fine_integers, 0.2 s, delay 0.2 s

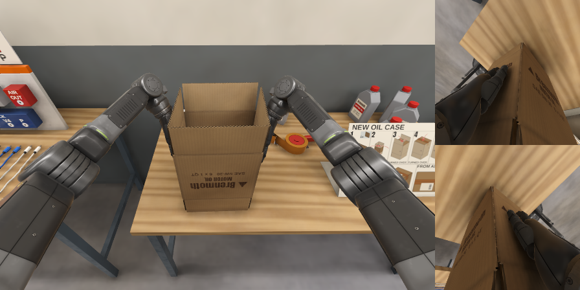R 577 -74 1021, -11 92 -38, -24 -39 -89, 30, tips 56 104 74, 27 143 95, 5 154 101, -17 145 97, -40 122 85. L 575 66 1029, -12 -92 -38, 24 -40 89, 30, tips 56 -104 74, 27 -144 97, 4 -153 101, -18 -145 98, -40 -122 86. Base. Head 0 43. Camera 77 0 1482, 72 0 -69, 0 -100 0
57700,-7416,102094,-19629,1724,2645,2967,5566,10414,7389,2678,14341,9476,481,15420,10093,-1731,14509,9702,-3966,12249,8523,57497,6557,102864,19627,1621,-2716,2982,5561,-10375,7416,2684,-14366,9688,447,-15348,10134,-1762,-14470,9757,-4007,-12230,8555,0,0,0,-10,7589

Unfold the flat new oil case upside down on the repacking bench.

57401,-9199,104890,-19350,1494,2263,2448,5630,10401,7444,2587,13858,10079,458,14602,10946,-1849,14380,9841,-4012,12189,8586,57386,8324,105530,19398,1399,-2120,2532,5566,-10371,7418,2672,-14260,9715,451,-14570,11012,-1749,-13822,10402,-4012,-12222,8564,-10,-13,-4,-37,7587
